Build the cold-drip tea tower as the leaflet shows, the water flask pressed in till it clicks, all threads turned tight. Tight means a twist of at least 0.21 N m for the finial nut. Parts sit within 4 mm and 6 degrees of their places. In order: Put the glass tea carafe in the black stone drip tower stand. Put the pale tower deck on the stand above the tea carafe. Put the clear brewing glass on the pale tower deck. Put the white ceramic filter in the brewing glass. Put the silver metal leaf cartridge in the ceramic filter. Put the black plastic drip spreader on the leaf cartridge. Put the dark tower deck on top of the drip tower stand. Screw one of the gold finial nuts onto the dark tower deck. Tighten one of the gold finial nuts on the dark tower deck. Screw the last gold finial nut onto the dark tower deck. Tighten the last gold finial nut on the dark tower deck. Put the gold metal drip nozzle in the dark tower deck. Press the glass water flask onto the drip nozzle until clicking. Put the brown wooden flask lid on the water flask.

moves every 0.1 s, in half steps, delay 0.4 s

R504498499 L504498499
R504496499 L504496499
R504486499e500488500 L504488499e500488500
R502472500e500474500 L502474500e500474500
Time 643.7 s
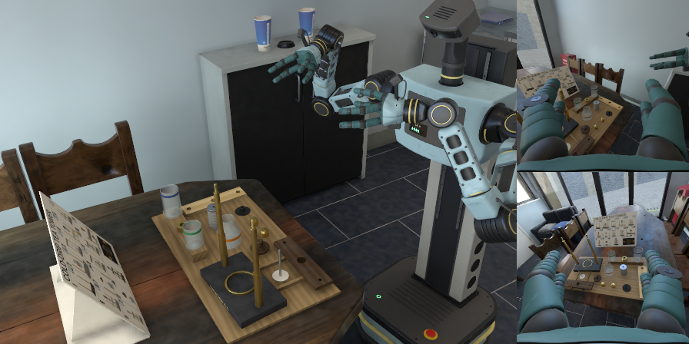C531 R515633617433530432435522573112t519434631i519566631m481566631r481434631e555686685 L551629542410507542542498591112t519566631i519434631m481434631r481566631e635688490

R502456500e502458500 L502458500e500458500
R502444500e500444500 L502444502e498446500
R504430501e496432503 L504430499e494434499
R504428501e495430503 L504428499e494432499
R504432499e496432503 L504432499e496436499
R504438499e498438502 L504438499e498440500
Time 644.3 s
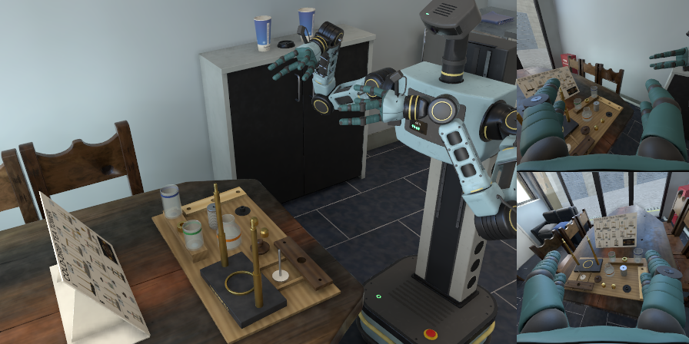C531 R515629617433530432435522573112t519434631i519566631m481566631r481434631e554682685 L551626542410507542542498591112t519566631i519434631m481434631r481566631e635684490

R504440499e500442500 L504440501e500442500
R504440499e500442500 L504440499e500442500
R504440499e500442500 L504440501e500442500
R504444499e502446500 L504444499e502444500
R502444500e502446500 L502444500e502446500
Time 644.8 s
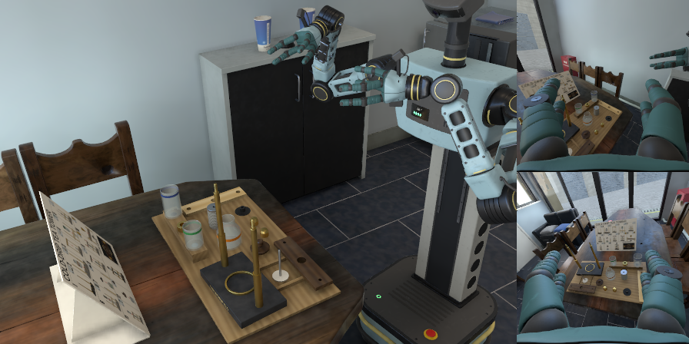C531 R515616617433530432435522573112t519434631i519566631m481566631r481434631e554669686 L551613542410507542542498591112t519566631i519434631m481434631r481566631e634672490

R502442500e500444500 L502442500e502444500
R504440499e500442500 L502442500e500442500
R504438499e500440500 L504440499e500442500
R504438499e500440500 L504440499e500442500
R504442501e502444500 L504442499e502444502
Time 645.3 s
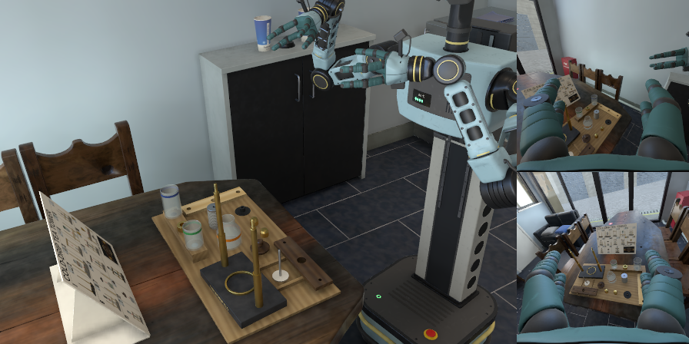C531 R515605617433530432435522573112t519434631i519566631m481566631r481434631e554658686 L551602542410507542542498591112t519566631i519434631m481434631r481566631e634661490

R504450501e505454497 L504450501e507450503
R504464499e507466496 L504464501e509462502
R504478499 L504478499
L504490499
hold
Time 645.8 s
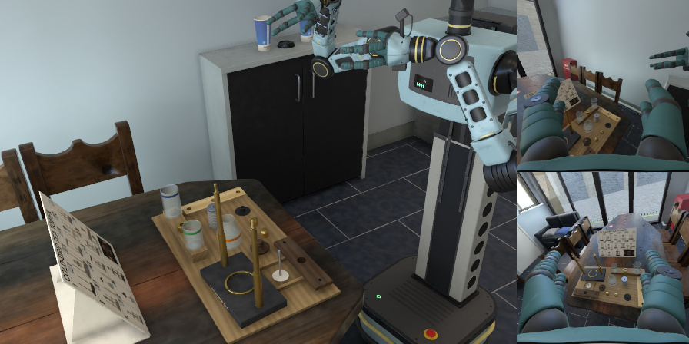C531 R515594617433530432435522573112t519434631i519566631m481566631r481434631e554647686 L551590541410507542542498591112t519566631i519434631m481434631r481566631e634649490

R502496500
hold
hold
hold
L508498488500496500500
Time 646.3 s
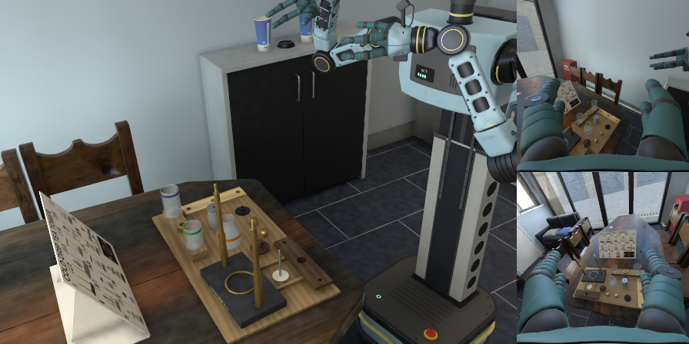C531 R515589617433530432435522573112t519434631i519566631m481566631r481434631e555643685 L551586542410507542542498591112t519566631i519434631m481434631r481566631e635644490

L515498472500492500500
L525498444500484500500
L536498419500478500500
L545498394500470500500
L551498381500466502500e576508480
L553498374500464500500e580510481
L553500372500462500500e577510488
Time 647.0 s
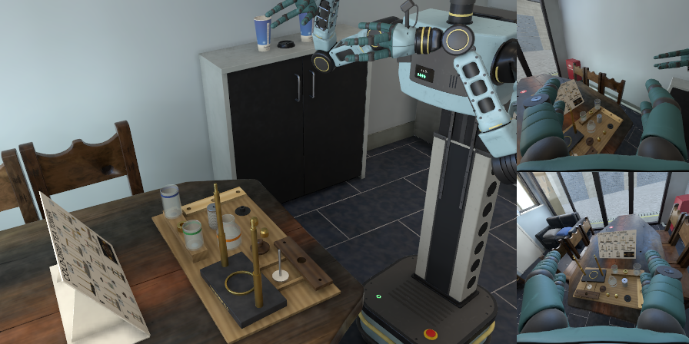C531 R515589617433530432435522573112t519434631i519566631m481566631r481434631e555642685 L553586537408507538538498593112t519566631i519434631m481434631r481566631e637644489

L553500370500462500500
L553500370500462500500
L553498370500462500500
L553498370500462500500e559504500
L553498370500462500500e551504502
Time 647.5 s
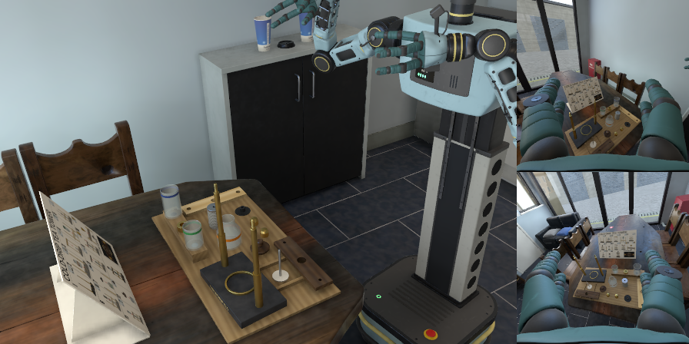C531 R515589617433530431435522573112t519434631i519566631m481566631r481434631e555642685 L562586513402507517516498599112t519566631i519434631m481434631r481566631e652646485

L551498373500462500500e544506505
L547498384500464500500e538502504
L541498402498470500500e529502504
L530500428500478500500
L521500453500484500500
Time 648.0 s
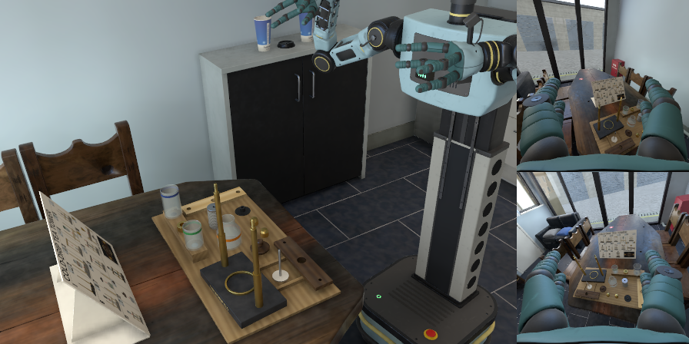C531 R515589617433530431435522573112t519434631i519566631m481566631r481434631e555642685 L572586487401507492492498600112t519566631i519434631m481434631r481566631e665647485

hold
hold
hold
hold
hold
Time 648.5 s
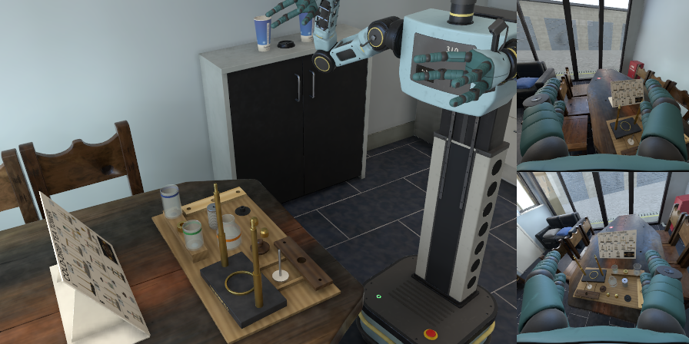C531 R515589617433530432435522573112t519434631i519566631m481566631r481434631e555642685 L579586470403507476476498597112t519566631i519434631m481434631r481566631e671647485

hold
hold
L504498501
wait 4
B505501498
B514503495
B525506492
B535509489
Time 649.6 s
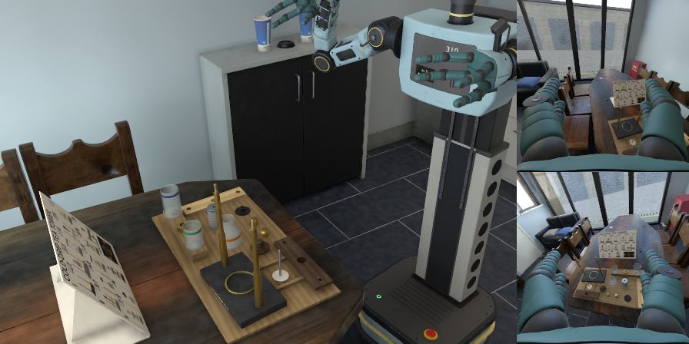C531 R515589617433530432435522573112t519434631i519566631m481566631r481434631e555642685 L579586470404507474474498597112t519566631i519434631m481434631r481566631e671647485

B544511486
B551512484
B556513482
B559514481
B561514481
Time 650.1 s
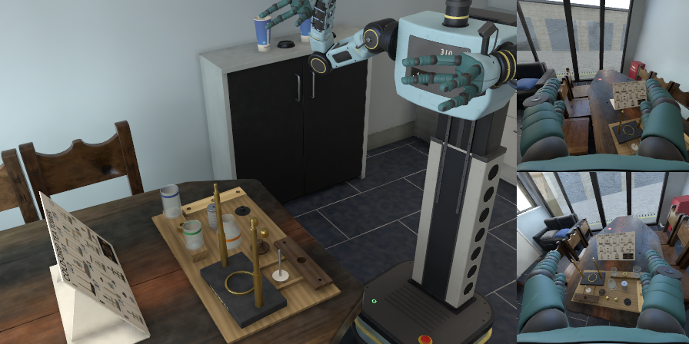C531 R509589612432529433437522574112t519434631i519566631m481566631r481434631e550642680 L569585463403507477477498597112t519566631i519434631m481434631r481566631e663647478

B560514481
B558513481
B553512483
B547511485
B539510488
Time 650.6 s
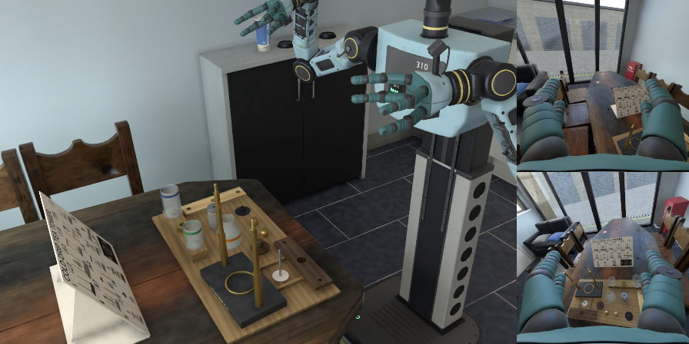C531 R489589597428530438442522578112t519434631i519566631m481566631r481434631e536642664 L540586445402507483483498599112t519566631i519434631m481434631r481566631e636647454

B530507490
B519505494
B509502497
hold
hold
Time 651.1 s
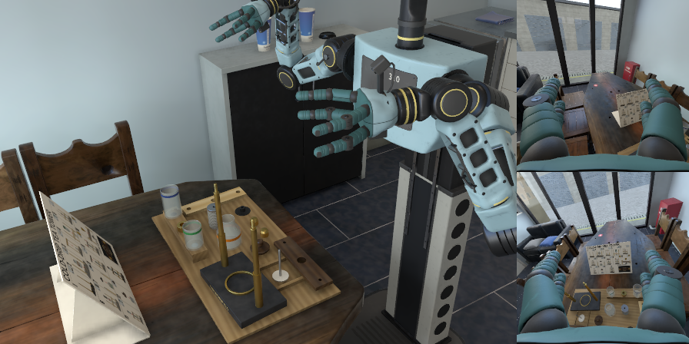C531 R472589586424530442446522581112t519434631i519566631m481566631r481434631e523642649 L514586431401507489488498599112t519566631i519434631m481434631r481566631e610647435

hold
hold
hold
hold
hold
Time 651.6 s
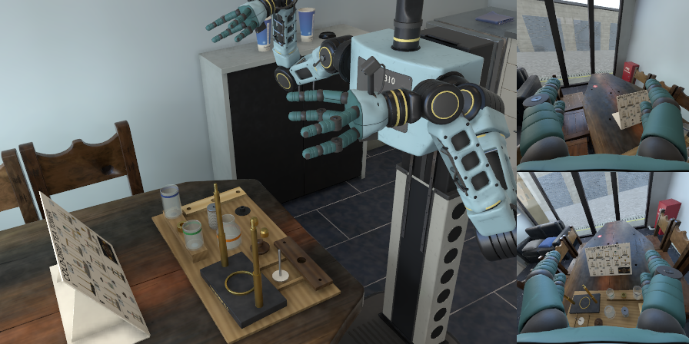C531 R471589586424529442447522582112t519434631i519566631m481566631r481434631e520642647 L512585431401507489489498599112t519566631i519434631m481434631r481566631e605647431

hold
R504500499
R504504489493496495500
R510508469481488486500
R519514445465478470500e505510497
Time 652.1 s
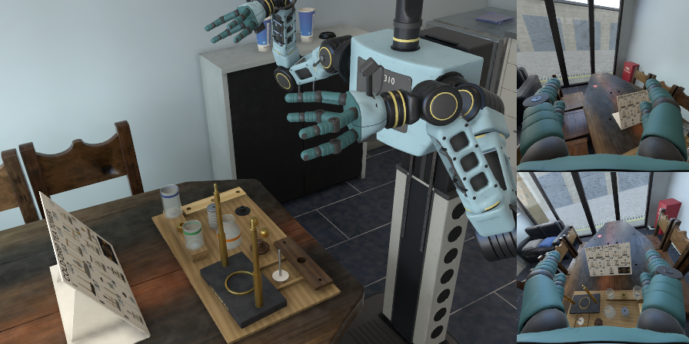C531 R470589585424530443447522582112t519434631i519566631m481566631r481434631e520642647 L511586430401507489489498599112t519566631i519434631m481434631r481566631e605647431

R534518417445468452500e512516498
R550514396424458430500e515522495
R565496382401448408500e516530488
R574466384383440388500e513536483
R573430401368434366500e512540477
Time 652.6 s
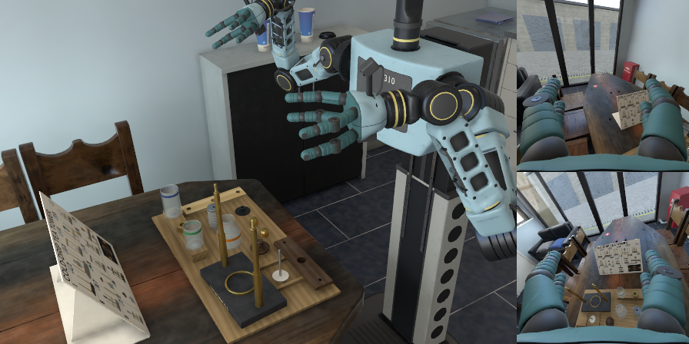C531 R472590580430529434444535575112t519434631i519566631m481566631r481434631e520643646 L511586430401507489489498599112t519566631i519434631m481434631r481566631e605647431

R557402431357428342500e511544473
R526384468352420319500e512546469
R479386508347412297500e515550464
R423412541345404279500
R363464557343398267500
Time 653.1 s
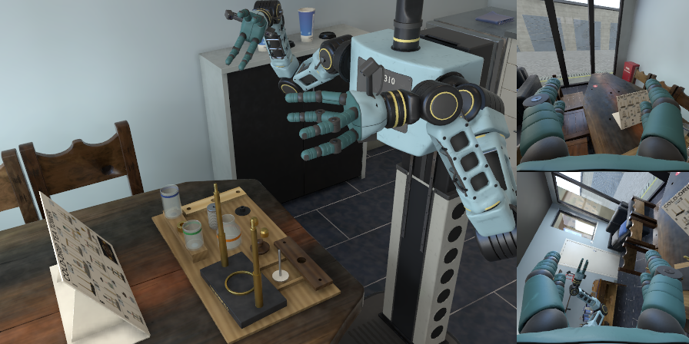C531 R485586557473502404478597508112t519434631i519566631m481566631r481434631e522648645 L511586430401507489489498599112t519566631i519434631m481434631r481566631e605647431

R314536557342398261500
R290620540342402261500e522550457
R298702510347414264500e524546458
R333768476352430269500e524540460
R390812443365450277500e523534464
